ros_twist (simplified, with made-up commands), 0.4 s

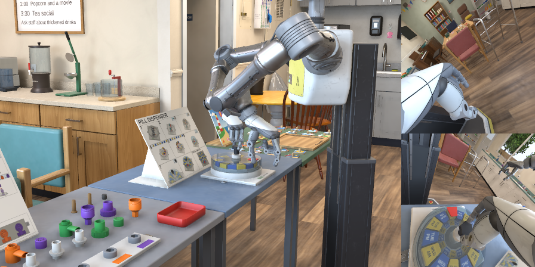R 327 -148 130, 0 -1 -100, -22 98 -1, 18, tips 15 27 134, 16 74 136, 7 49 68, -11 47 60. L 325 399 204, 0 0 -100, 87 -50 0, 35, tips 13 -15 134, 16 -86 135, 7 -47 80, -11 -43 71. Base. Camera 660 1918 600, -8 -98 -20, -100 8 0

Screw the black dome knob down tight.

right_twist: {linear: {x: 0.003, y: 0.001, z: -0.001}, angular: {x: 0.01, y: 0.00, z: -0.65}}
right_gripper: {position: 0.003}
right_thumb: {thumb_x: 0.000, thumb_y: 0.000, thumb_z: 0.000}
right_index: {index_x: 0.000, index_y: 0.000, index_z: 0.000}
right_middle: {middle_x: 0.000, middle_y: 0.000, middle_z: 0.000}
right_ring: {ring_x: 0.000, ring_y: 0.000, ring_z: 0.000}
left_twist: {linear: {x: 0.000, y: 0.000, z: 0.000}, angular: {x: 0.00, y: 0.00, z: 0.00}}
left_gripper: {position: 0.035}
left_thumb: {thumb_x: 0.000, thumb_y: 0.000, thumb_z: 0.000}
left_index: {index_x: 0.000, index_y: 0.000, index_z: 0.000}
left_middle: {middle_x: 0.000, middle_y: 0.000, middle_z: 0.000}
left_ring: {ring_x: 0.000, ring_y: 0.000, ring_z: 0.000}
cmd_vel: {linear: {x: 0.000, y: 0.000}, angular: {z: 0.000}}
